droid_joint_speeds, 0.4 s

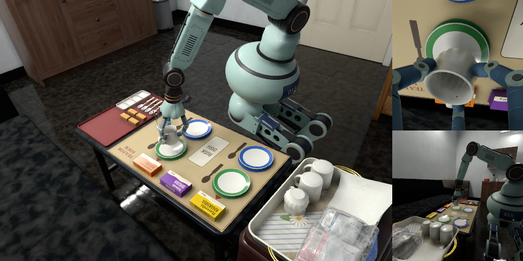R joints 105 56 101 28 21 -103, -195 -517 527, -10 -12 -99, 89 -46 -3, 56, tips 0 -40 147, 24 15 145, -33 21 146. Torso joints 23. Base. Camera 533 -1086 1240, -57 55 -62, 74 67 -8

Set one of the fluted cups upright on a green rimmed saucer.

[-0.04, 0.06, -0.03, -0.16, -0.08, 0.16, 0.71, 0.000, 0.000, 0.000, 0.000, 0.000, 0.000, -0.004, -0.003, 0.000, 0.000, 0.000, 0.000, 0.000]
